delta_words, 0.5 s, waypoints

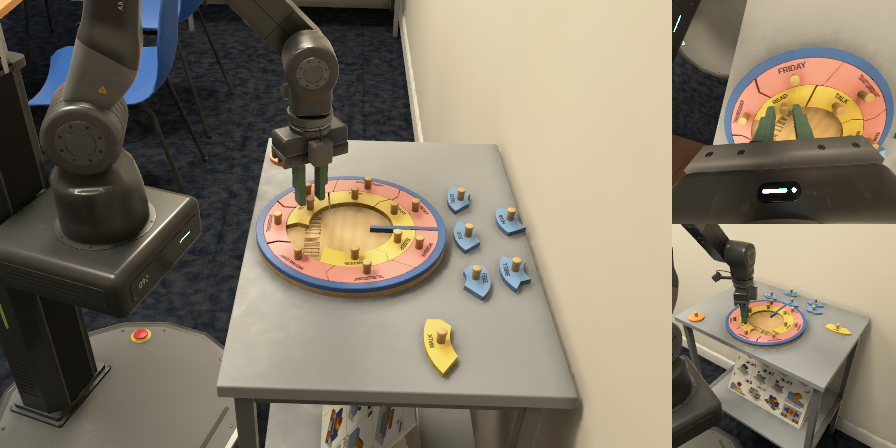R -30 631 956, 0 100 0, 87 0 49, 24. Camera 681, 1 59 81, 100 -2 0

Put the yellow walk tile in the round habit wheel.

R right 35 up 18 near 55 cw 22
